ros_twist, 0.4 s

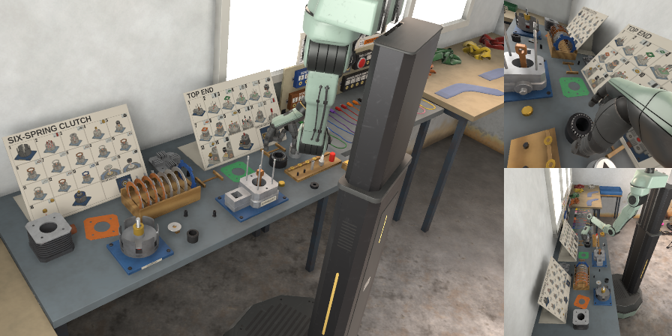R 352 -340 69, -10 22 -97, 87 50 2, 57, tips 19 4 149, 19 108 150, 8 52 89, -13 48 80. Base. Camera -424 1201 1178, 41 -71 -58, -84 -54 8

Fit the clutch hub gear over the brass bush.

twist: {linear: {x: -0.001, y: 0.002, z: -0.018}, angular: {x: 0.00, y: 0.00, z: 0.00}}
gripper: {position: 0.056}
thumb: {thumb_x: 0.000, thumb_y: 0.005, thumb_z: 0.000}
index: {index_x: 0.000, index_y: -0.007, index_z: 0.000}
middle: {middle_x: 0.000, middle_y: 0.000, middle_z: 0.000}
ring: {ring_x: 0.000, ring_y: 0.000, ring_z: 0.000}
cmd_vel: {linear: {x: 0.000, y: 0.000}, angular: {z: 0.000}}
